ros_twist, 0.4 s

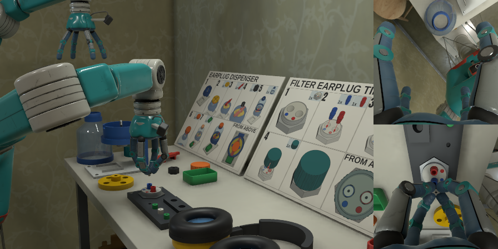R 369 -439 76, 1 0 -100, -54 84 0, 7, tips 0 -10 122, 11 0 122, 0 10 122, -9 0 122. L 419 2 327, 0 0 -100, 0 -100 0, 126, tips 0 73 123, 73 0 123, 0 -73 123, -73 0 123. Base. Camera -120 -1205 341, 61 77 -18, 79 -62 -1

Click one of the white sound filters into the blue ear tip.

right_twist: {linear: {x: 0.011, y: 0.016, z: -0.013}, angular: {x: 0.00, y: 0.00, z: 0.02}}
right_gripper: {position: 0.000}
right_thumb: {thumb_x: 0.000, thumb_y: 0.000, thumb_z: 0.000}
right_index: {index_x: 0.000, index_y: 0.000, index_z: 0.000}
right_middle: {middle_x: 0.000, middle_y: 0.000, middle_z: 0.000}
right_ring: {ring_x: 0.000, ring_y: 0.000, ring_z: 0.000}
left_twist: {linear: {x: 0.000, y: 0.000, z: 0.000}, angular: {x: 0.00, y: 0.00, z: 0.00}}
left_gripper: {position: 0.126}
left_thumb: {thumb_x: 0.000, thumb_y: 0.000, thumb_z: 0.000}
left_index: {index_x: 0.000, index_y: 0.000, index_z: 0.000}
left_middle: {middle_x: 0.000, middle_y: 0.000, middle_z: 0.000}
left_ring: {ring_x: 0.000, ring_y: 0.000, ring_z: 0.000}
cmd_vel: {linear: {x: 0.000, y: 0.000}, angular: {z: 0.000}}
